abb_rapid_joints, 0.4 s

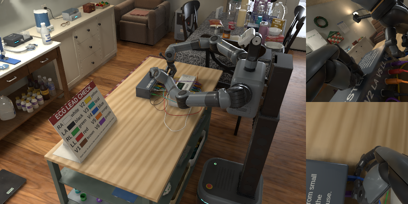R joints 83 62 -102 56 -73 75 -56, 649 -340 31, 23 44 -87, -39 -77 -50, 0, tips 16 34 107, 25 54 109, 6 45 64, -14 43 57. L joints 72 15 -74 62 38 -14 39, 706 -210 96, 34 -41 -85, -53 66 -53, 0, tips 16 -50 120, 24 -55 126, 6 -55 125, -13 -52 121. Torso joints 569. Base. Camera 50 1495 1129, 30 -76 -57, -93 -36 0
T_ROB_R: MoveAbsJ [83.3,62.0,-101.6,55.7,-73.2,75.4,-55.9], vmax, fine, tool0;
T_ROB_R: g_MoveTo 0.0;
T_ROB_R: Set_thumb [16.1,34.4,107.0];
T_ROB_R: Set_index [24.6,54.2,108.9];
T_ROB_R: Set_middle [5.6,45.0,63.6];
T_ROB_R: Set_ring [-13.5,42.5,56.6];
T_ROB_L: MoveAbsJ [71.6,14.9,-74.4,61.8,37.8,-13.8,39.1], vmax, fine, tool0;
T_ROB_L: g_MoveTo 0.0;
T_ROB_L: Set_thumb [15.6,-50.0,120.4];
T_ROB_L: Set_index [24.2,-55.5,125.5];
T_ROB_L: Set_middle [5.6,-54.8,125.3];
T_ROB_L: Set_ring [-13.0,-51.5,121.0];
Set_torso [568.6];
Set_base [0.0,0.0,0.0];

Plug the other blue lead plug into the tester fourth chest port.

T_ROB_R: MoveAbsJ [82.5,57.6,-101.1,48.4,-72.1,76.5,-58.7], vmax, fine, tool0;
T_ROB_R: Set_thumb [21.1,51.3,98.1];
T_ROB_R: Set_index [23.6,37.1,97.9];
T_ROB_R: Set_middle [5.6,45.0,63.7];
T_ROB_R: Set_ring [-13.6,42.5,56.7];
T_ROB_L: MoveAbsJ [71.9,12.9,-76.2,58.1,39.8,-12.2,38.1], vmax, fine, tool0;
T_ROB_L: Set_thumb [17.5,-50.0,121.2];
T_ROB_L: Set_index [23.2,-48.3,123.5];
T_ROB_L: Set_middle [5.6,-50.9,124.2];
T_ROB_L: Set_ring [-13.0,-47.6,121.0];
Set_base [-0.1,0.0,0.0];
